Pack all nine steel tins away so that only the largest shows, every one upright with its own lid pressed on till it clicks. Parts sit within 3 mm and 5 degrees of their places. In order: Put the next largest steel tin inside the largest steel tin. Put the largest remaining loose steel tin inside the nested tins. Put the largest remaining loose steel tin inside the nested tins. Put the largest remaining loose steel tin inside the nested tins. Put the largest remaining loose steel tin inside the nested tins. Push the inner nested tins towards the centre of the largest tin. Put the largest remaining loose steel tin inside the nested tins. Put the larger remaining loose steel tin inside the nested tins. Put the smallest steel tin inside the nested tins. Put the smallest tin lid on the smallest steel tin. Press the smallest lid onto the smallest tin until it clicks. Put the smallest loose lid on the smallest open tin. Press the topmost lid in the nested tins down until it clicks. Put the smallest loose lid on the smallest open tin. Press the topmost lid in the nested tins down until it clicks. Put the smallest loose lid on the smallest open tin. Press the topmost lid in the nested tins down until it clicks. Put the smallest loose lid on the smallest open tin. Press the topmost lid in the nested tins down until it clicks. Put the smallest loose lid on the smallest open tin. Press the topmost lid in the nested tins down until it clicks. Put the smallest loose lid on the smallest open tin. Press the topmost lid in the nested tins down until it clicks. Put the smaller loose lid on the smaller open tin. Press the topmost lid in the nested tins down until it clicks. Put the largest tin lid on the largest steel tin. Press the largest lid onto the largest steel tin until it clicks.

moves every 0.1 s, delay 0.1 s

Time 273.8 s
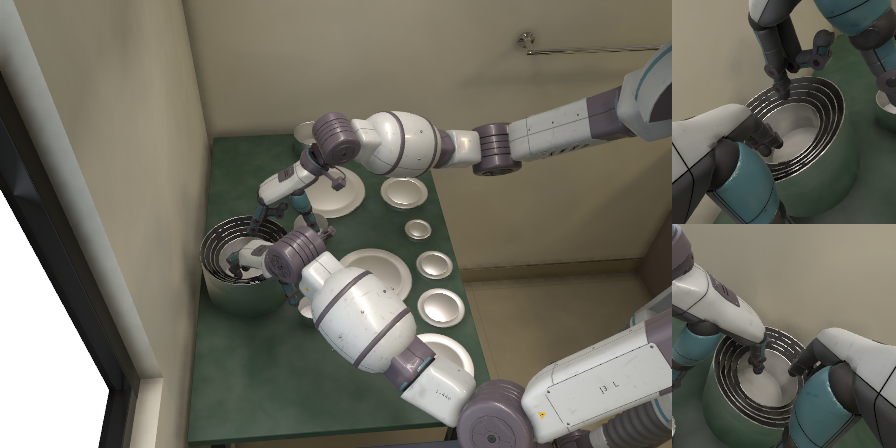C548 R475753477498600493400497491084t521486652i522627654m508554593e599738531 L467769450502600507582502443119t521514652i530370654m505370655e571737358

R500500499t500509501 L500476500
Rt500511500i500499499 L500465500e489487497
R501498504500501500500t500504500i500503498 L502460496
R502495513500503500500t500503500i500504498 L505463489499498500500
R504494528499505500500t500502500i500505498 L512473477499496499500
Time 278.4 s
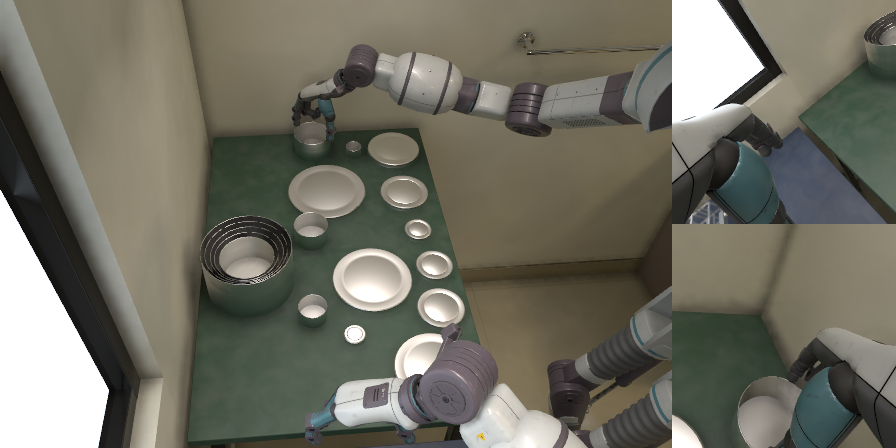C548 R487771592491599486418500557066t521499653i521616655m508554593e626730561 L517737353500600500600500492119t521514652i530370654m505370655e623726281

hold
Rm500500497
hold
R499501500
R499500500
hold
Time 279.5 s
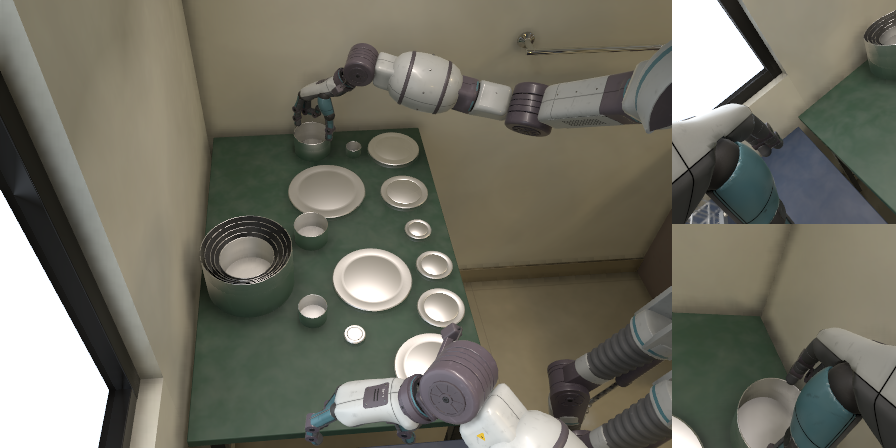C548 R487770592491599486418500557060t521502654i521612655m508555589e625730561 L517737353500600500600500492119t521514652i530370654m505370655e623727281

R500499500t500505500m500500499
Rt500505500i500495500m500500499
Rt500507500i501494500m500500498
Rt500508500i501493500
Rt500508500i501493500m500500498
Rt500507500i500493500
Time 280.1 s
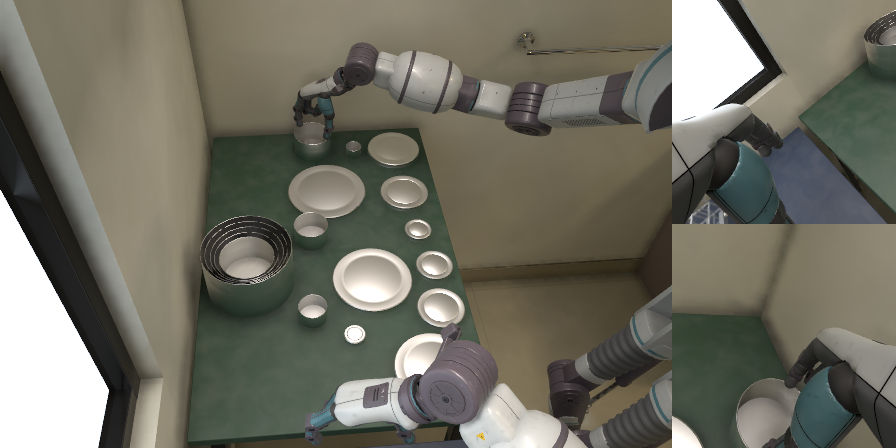C548 R487770592491599486418500557048t521511654i522605655m508555586e625730561 L517737353500600500600500492119t521514652i530370654m505370655e623727281

R500497500t500508500i500492500
R500492500i501491500m500500499
R498483495500499500500t500510500i501490500m500500498
R496474486500498500500t500511499i501489499
R492470473500497500500t501512499i501488499
R489470460500495500500t501513499i501487499m500500499
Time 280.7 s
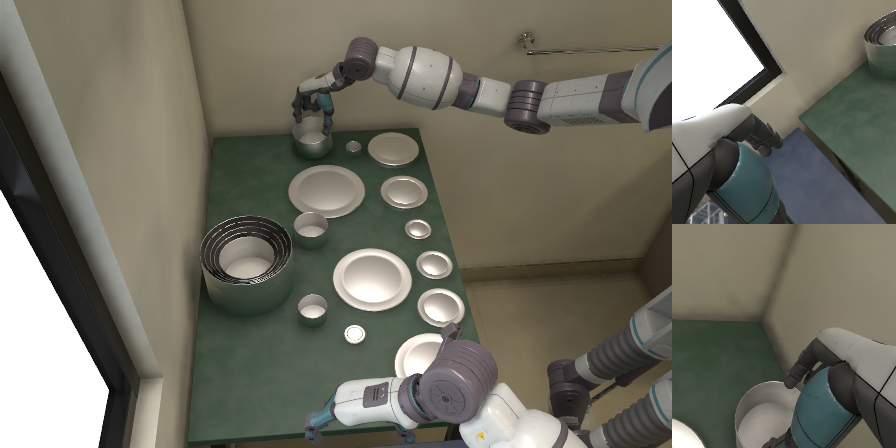C548 R486764589491599486417500556048t521511654i522604655m508555584e625729562 L517737353500600500600500492119t521514652i530370654m505370655e623726281

R486474450500494500500t500514499
R485478446500493500500t500515499i501485499m500500498
R485481446500493499500t500516499
R485482447500493499500t501517499i502483499
R485483445499493500500t501518499m500501499
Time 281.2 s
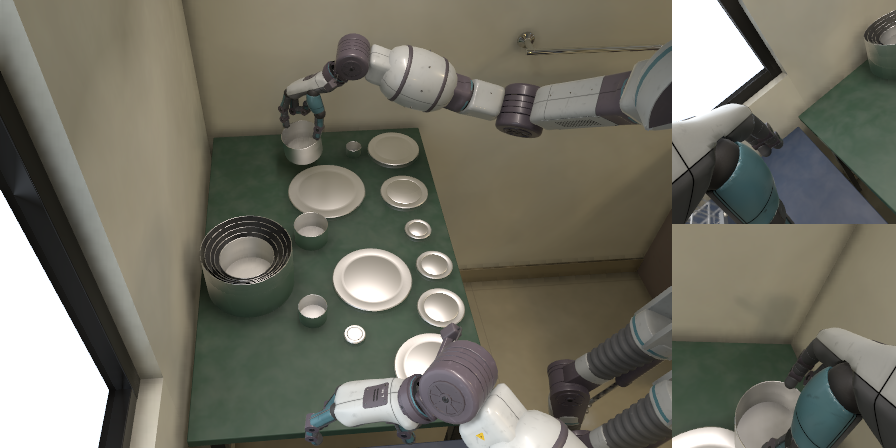C548 R480751565492599486412500547049t522510654i521604655m508555582e618729558 L517737353500600500600500492119t521514652i530370654m505370655e623727281

R485483445499493500500t501519499i502481499e480499486
R485483445500493500500t501520499m500501499e478498485
R484482446500493500500t500521498i502479498m500500499e476498483
R485484445499493500500e475500481
R484482445499494500500e474498480
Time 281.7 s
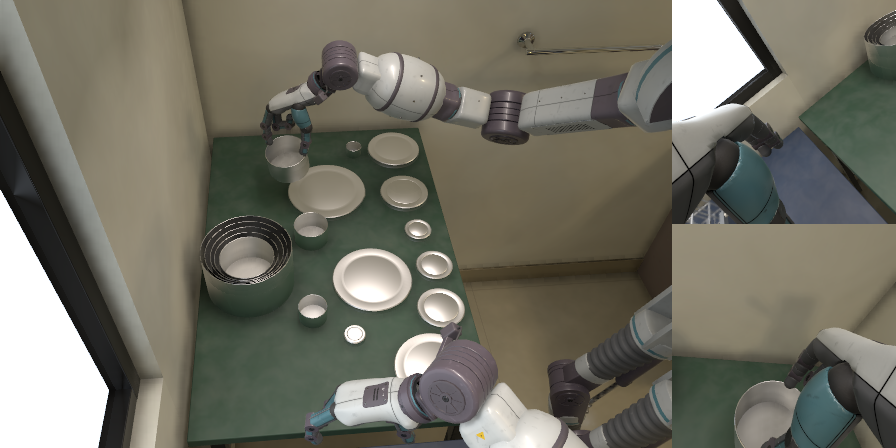C548 R473742537494599485407500536049t522511654i522604655m508556580e607729550 L517737353500600500600500492119t521514652i530370654m505370655e623726281

R484482445500494500500
R485483445500493500500
R486483445499493500500t500522498m500500499
R485483445499493500500
R485483445500493500500
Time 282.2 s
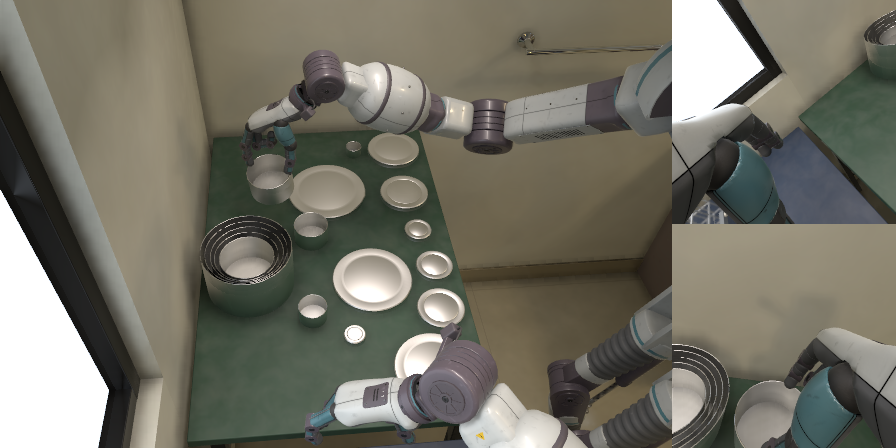C548 R465734509496599484403500525049t522511654i522604655m508555580e594728538 L517737353500600500600500492119t521514652i530370654m505370655e623726281

R485484445500493500500
R485487445500493500500
R484493445500493500500
R486503450500494501500
R489514461499495501500
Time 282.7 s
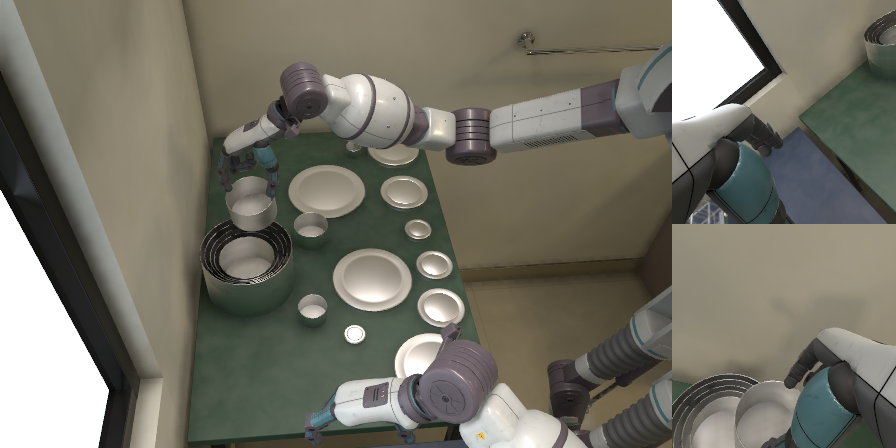C548 R457727480499599484401501513049t522511654i522604655m508555579e580724523 L517737353500600500600500492119t521514652i530370654m505370655e623726281

R494521476
R497519489
R499512497
hold
hold
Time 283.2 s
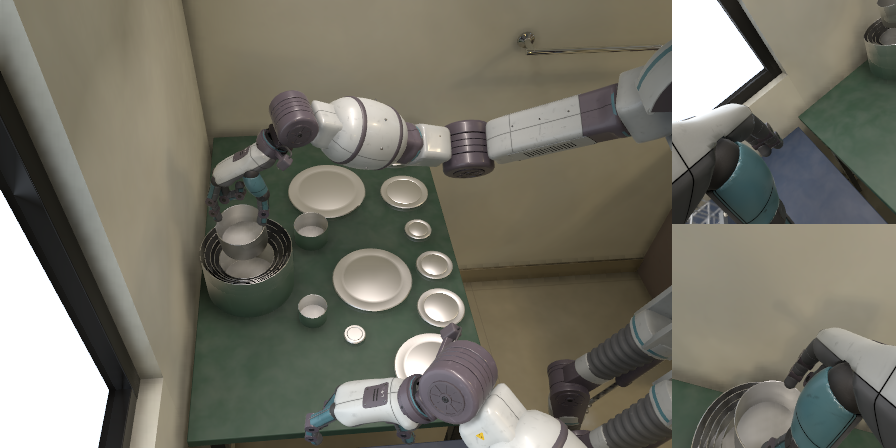C548 R454735469499599483400500509049t522511654i522604655m508555579e578726516 L517737353500600500600500492119t521514652i530370654m505370655e623726281

hold
hold
R501504502
R501509504
R500519504e506504505
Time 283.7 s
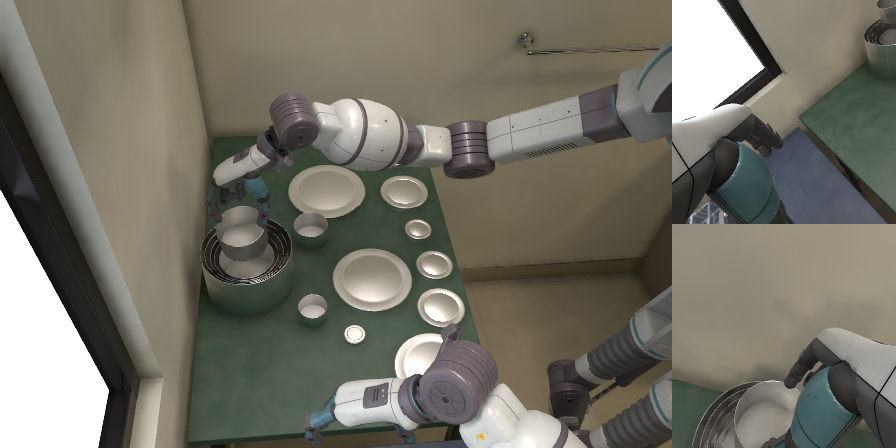C548 R454735469498599483400500509049t522511654i522604655m508555579e579727516 L517737353500600500600500492119t521514652i530370654m505370655e623726281

R500528503e507507503
R500539502501500500500
R500545501
R500541500
R500535500
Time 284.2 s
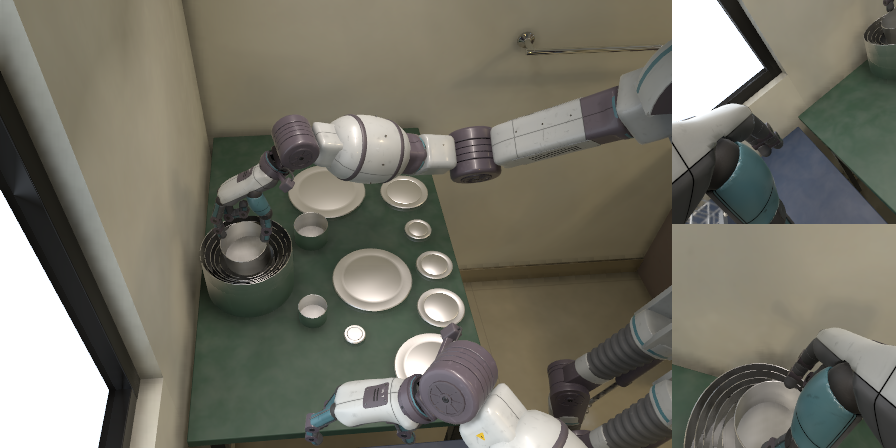C548 R454751470499599484400500509049t522511654i522604655m508555579e583732517 L517737353500600500600500492119t521514652i530370654m505370655e623726281

R500524500
R500514500
R501506500
hold
R500500500
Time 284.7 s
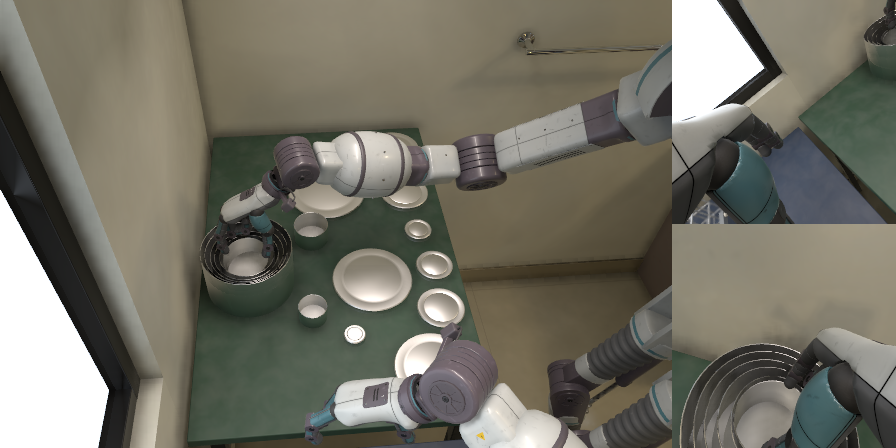C548 R454762470499599484400500509048t522511654i522604655m508555579e586735516 L517737353500600500600500492119t521514652i530370654m505370655e623726281

hold
hold
R499503499
R498505499
R499507499
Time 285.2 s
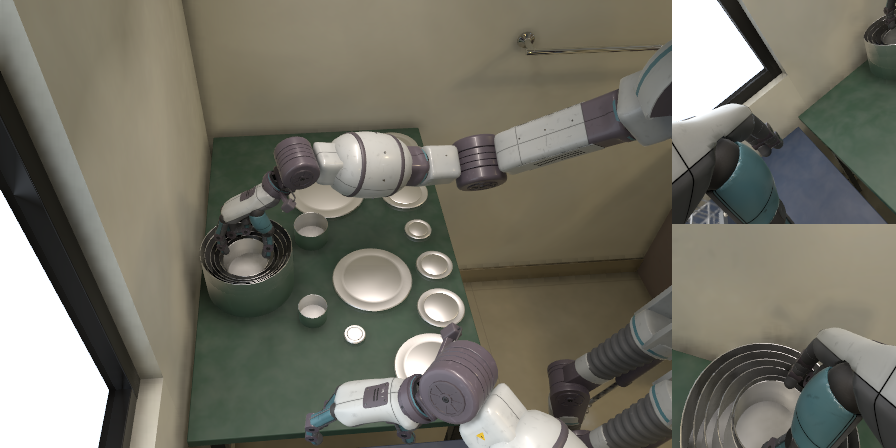C548 R454763470498599484400500509048t522511654i522604655m508555579e586735515 L517737353500600500600500492119t521514652i530370654m505370655e623726281

R499506500
R500505500
Rt499495500i498509500m500499514
Rt499486501
Rt499483501
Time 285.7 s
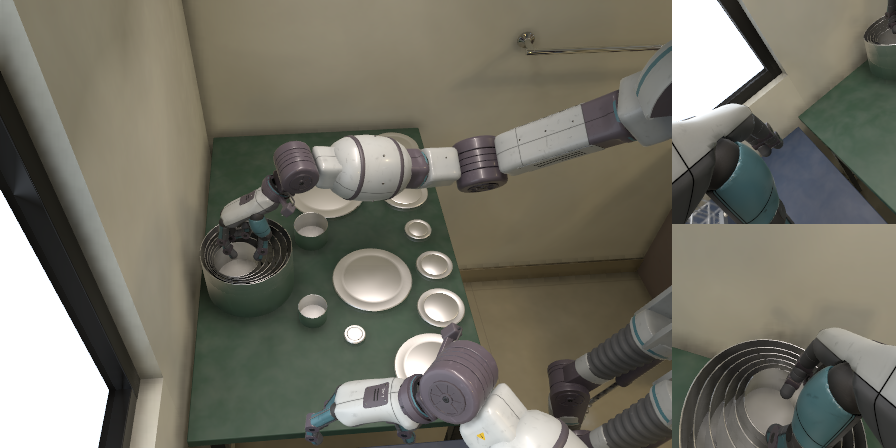C548 R454765470498599484400500509023t522528653i523588654m509554582e587736515 L517737353500600500600500492119t521514652i530370654m505370655e623726281

Rt500489500
Rt500492499
R500500500
Rt499497500
Rt499499500
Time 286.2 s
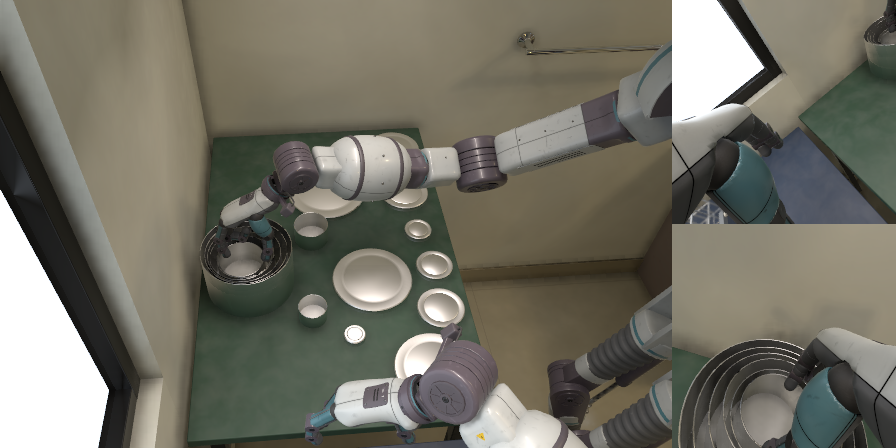C548 R454765470499599484400500509046t522511653i521600654m508554593e586736515 L517737353500600500600500492119t521514652i530370654m505370655e623726281

Rt499501500
R500498500
R500494500t500502500
R500486500t500503501
R500478500t500504500
R500473500t500503500
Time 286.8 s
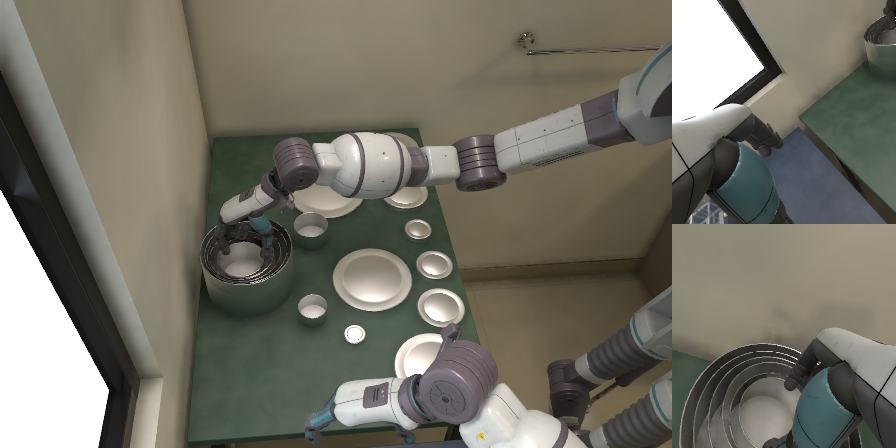C548 R454762470498599484400500509044t521513653i521600654m508554593e586735515 L517737353500600500600500492119t521514652i530370654m505370655e623726281

R500471500
R500477500
R500484500
R500492500
hold
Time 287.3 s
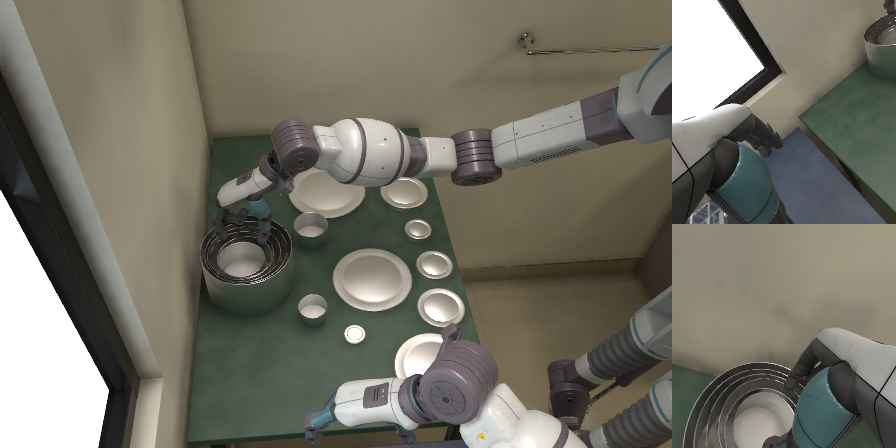C548 R454750470498599484400500509042t521515653i521600654m508554593e583732516 L517737353500600500600500492119t521514652i530370654m505370655e623726281

hold
R500500500
Rt508504501i500506500m500500502
Rt536521499i503527496m499502521
Rt562549484i508553484m497542557
Rt559573462i512561472m497607548
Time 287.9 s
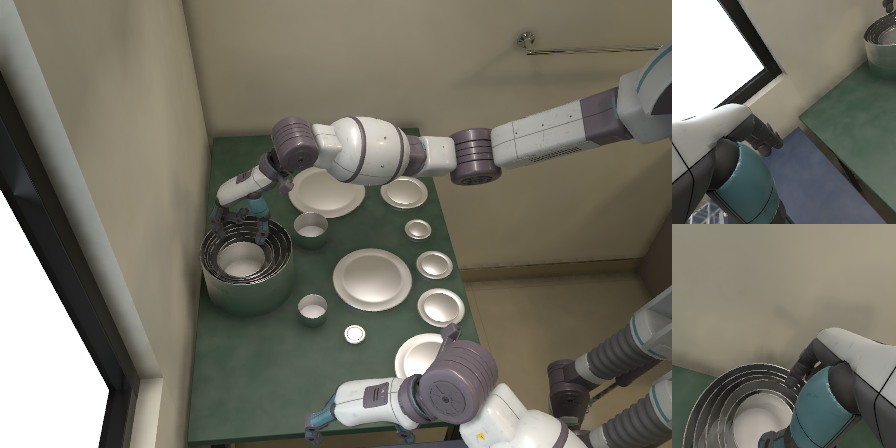C548 R454750470498599484400500509040t534521654i522610654m508554599e583731516 L517737353500600500600500492119t521514652i530370654m505370655e623726281

Rt524583446i510541476m499627506
Rt489566453i508518486m501589474
Rt480536475i505509491m501524486
Rt489511493i501500501m500500499
Rt496492507i492471522m499472516
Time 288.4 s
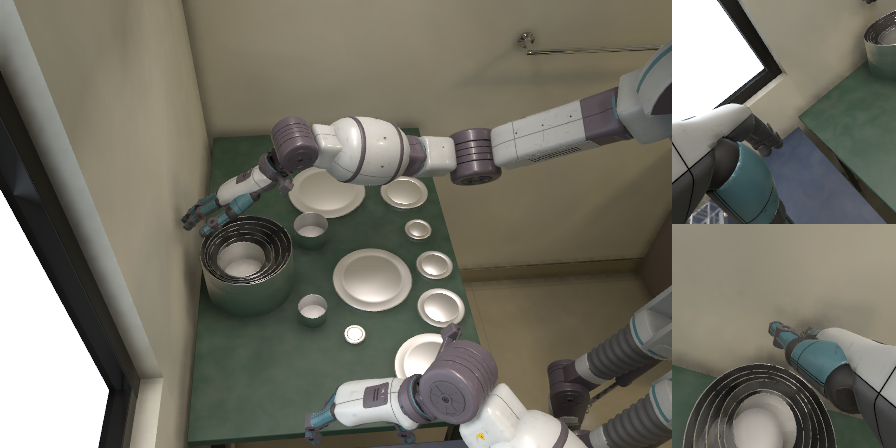C548 R454750470498599484400500509034t580623594i536672625m506684632e583731516 L517737353500600500600500492119t521514652i530370654m505370655e623726281

Rt491474515i488429535m499412514
Rt479458514i492402524m502383473
Rt465448501i498423507m503413447
Rt467457493i500459497m503464452
Rt478473493
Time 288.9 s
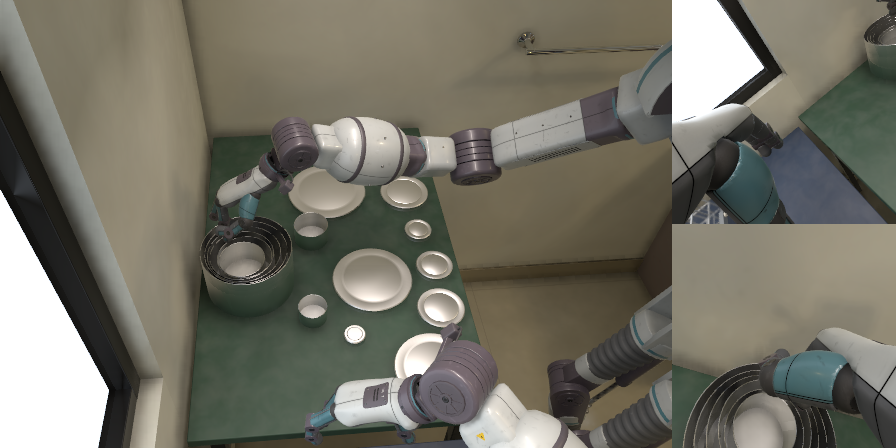C548 R454750470498599484400500509000t555584608i525577658m507561617e583731516 L517737353500600500600500492119t521514652i530370654m505370655e623726281

Rt487488495i500496499m501498492
Rt492497495i501495499m500500494
R502500500t497499497m500500496
R506501500501500499500t498499498
R514503500504500499500t498500498i500498499
